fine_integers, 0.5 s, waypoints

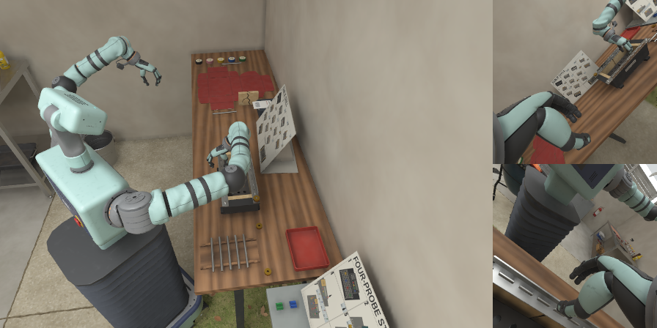R 478 -89 1050, 0 -1 -100, -66 75 -1, 40, tips 13 13 104, 20 65 105, 5 66 105. L 491 353 1270, 0 0 -100, -76 65 0, 28, tips 13 -19 105, 20 -60 106, 6 -60 105. Base. Camera -125 -828 2026, 51 48 -72, 69 -73 0
47768,-8942,105017,11063,-29381,105,3962,1279,1324,10419,1974,6538,10522,517,6554,10488,49149,35312,126988,-13161,28496,-63,2834,1270,-1902,10455,1955,-6006,10565,593,-5987,10541,0,0,0

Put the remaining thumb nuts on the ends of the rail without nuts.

47749,-8992,104975,11059,-29382,88,3959,1291,1310,10420,1970,6545,10519,514,6562,10484,49201,35197,126999,-13160,28495,-45,2860,1257,-1925,10450,1952,-6002,10563,585,-5990,10535,-67,188,-2026
